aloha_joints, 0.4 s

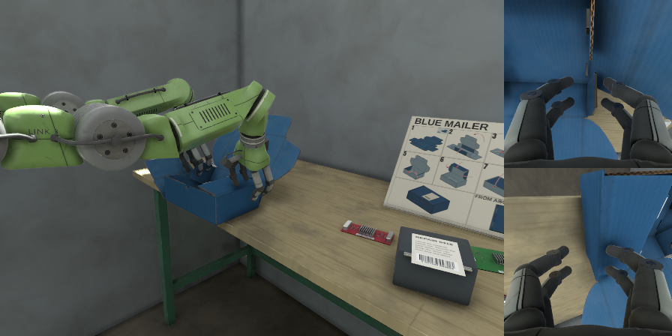R joints 0 13 58 32 54 -108 -56, 656 -111 890, 24 34 -91, -9 94 33, 54, tips 18 -36 146, 18 34 144, -18 36 146, -18 -35 147. L joints -5 13 60 30 33 -112 -42, 649 162 880, 22 3 -98, -12 99 1, 43, tips 18 30 146, 18 -29 147, -18 -30 147, -18 30 147. Torso joints 677. Base. Camera 170 -699 1165, 62 74 -28, 77 -64 1
[-0.084, 0.235, 1.056, 0.522, 0.584, -1.948, -0.736, 0.34, 0.018, 0.030, 0.146, 0.018, -0.029, 0.147, -0.018, -0.030, 0.147, -0.018, 0.030, 0.147, -0.006, 0.235, 1.020, 0.559, 0.946, -1.887, -0.971, 0.43, 0.018, -0.036, 0.146, 0.018, 0.034, 0.144, -0.018, 0.036, 0.146, -0.018, -0.035, 0.147, 0.677, 0.000, 0.000, 0.000]

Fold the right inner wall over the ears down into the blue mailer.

[-0.083, 0.237, 1.055, 0.521, 0.585, -1.947, -0.737, 0.34, 0.018, 0.030, 0.147, 0.018, -0.030, 0.147, -0.018, -0.029, 0.146, -0.018, 0.030, 0.146, -0.021, 0.219, 1.008, 0.572, 0.906, -1.866, -0.979, 0.52, 0.018, -0.036, 0.147, 0.018, 0.043, 0.146, -0.018, 0.035, 0.146, -0.018, -0.035, 0.146, 0.676, 0.000, 0.000, 0.000]
